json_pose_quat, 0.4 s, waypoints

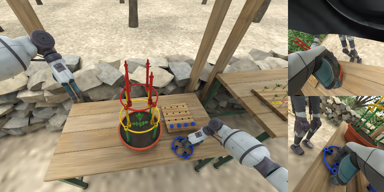R 498 -328 26, -1 1 -100, -15 99 1, 60, tips 21 17 153, 34 98 155, 9 98 154. L 546 393 482, -2 -1 -100, 60 80 -2, 56, tips 22 -19 153, 33 -96 154, 9 -96 154. Head 3 46. Camera 137 4 908, 70 4 -72, 5 -100 0
{"right": {"position": [0.498, -0.328, 0.026], "rotation": [0.003, 0.077, -0.997, -0.007], "gripper": 0.060, "thumb": [0.021, 0.017, 0.153], "index": [0.034, 0.098, 0.155], "middle": [0.009, 0.098, 0.154]}, "left": {"position": [0.546, 0.393, 0.482], "rotation": [0.007, -0.314, -0.949, 0.008], "gripper": 0.056, "thumb": [0.022, -0.019, 0.153], "index": [0.033, -0.096, 0.154], "middle": [0.009, -0.096, 0.154]}, "head": [0.051, 0.800]}

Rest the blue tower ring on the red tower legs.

{"right": {"position": [0.498, -0.328, 0.023], "rotation": [0.002, 0.077, -0.997, -0.006], "middle": [0.009, 0.097, 0.154]}, "left": {"thumb": [0.022, -0.020, 0.153], "index": [0.033, -0.096, 0.155]}}
